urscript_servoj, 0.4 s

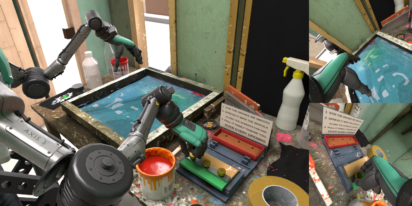R joints 44 52 -56 102 23 -88 94, 514 -302 77, -1 1 -100, 65 -76 -1, 12, tips 15 28 124, 15 64 126, 7 45 63, -10 43 56, -22 42 51. L joints 38 7 -18 107 5 -99 20, 556 125 234, 0 0 -100, -100 0 0, 96, tips 15 12 123, 21 -106 124, 4 -106 125, -13 -107 122, -28 -104 102. Torso joints 259. Base. Camera 118 -705 597, 48 72 -51, 81 -58 -7
servoj([0.7696, 0.9007, -0.9826, 1.7834, 0.3944, -1.5355, 1.6386]) # right
rq_move(224) # right
set_thumb([0.015, 0.028, 0.124]) # right
set_index([0.015, 0.064, 0.126]) # right
set_middle([0.007, 0.045, 0.063]) # right
set_ring([-0.010, 0.043, 0.056]) # right
set_little([-0.022, 0.042, 0.051]) # right
servoj([0.6576, 0.1252, -0.3186, 1.8605, 0.0888, -1.7301, 0.3446]) # left
rq_move(0) # left
set_thumb([0.015, 0.012, 0.123]) # left
set_index([0.021, -0.106, 0.124]) # left
set_middle([0.004, -0.106, 0.125]) # left
set_ring([-0.013, -0.107, 0.122]) # left
set_little([-0.028, -0.104, 0.102]) # left
set_torso([0.259])
set_base([0.000, 0.000, 0.0000])

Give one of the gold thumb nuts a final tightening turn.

servoj([0.7701, 0.9007, -0.9828, 1.7831, 0.3940, -1.5337, 1.6372]) # right
rq_move(205) # right
set_thumb([0.015, 0.023, 0.124]) # right
set_index([0.015, 0.070, 0.126]) # right
set_middle([0.006, 0.043, 0.073]) # right
set_ring([-0.010, 0.041, 0.064]) # right
set_little([-0.022, 0.039, 0.056]) # right
set_base([0.000, 0.000, -0.0002])
